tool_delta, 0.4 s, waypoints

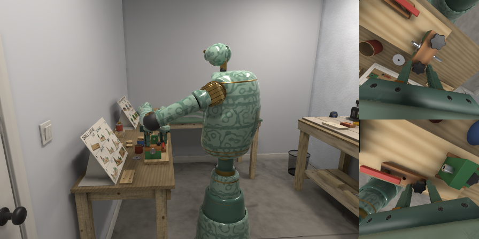R -119 551 1559, 0 100 -1, -63 0 78, 38. L -204 491 1363, 0 100 0, 40 0 -92, 38. Base. Camera 619, 0 24 97, 100 1 0

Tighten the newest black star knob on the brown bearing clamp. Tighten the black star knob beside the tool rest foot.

R500499500500500495462 L500500500501500494462 B500500500
